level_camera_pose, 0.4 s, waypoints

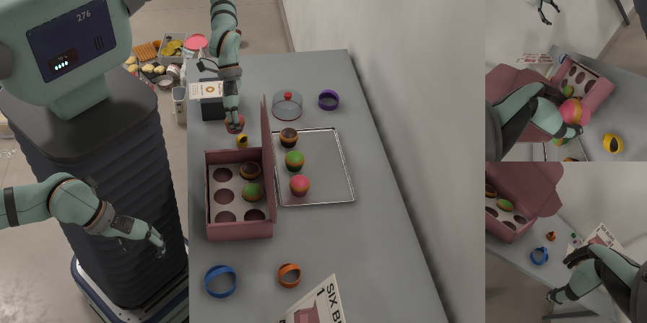R -218 868 540, 7 100 -1, 99 -7 -14, 55, tips 13 5 105, 18 73 106, 3 73 106. L -38 925 970, 17 99 -1, -6 2 100, 42, tips 13 -12 105, 17 -68 105, 3 -66 105. Base. Camera 1880, -1 75 66, 100 2 0
R446717385507600499599493486055t500500500i500500500m500500500 L491731493517599499494502600042t500500500i500500500m500500500 B500500500

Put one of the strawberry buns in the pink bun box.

L494732468517598501466505594027t500494500i500504500m500503500
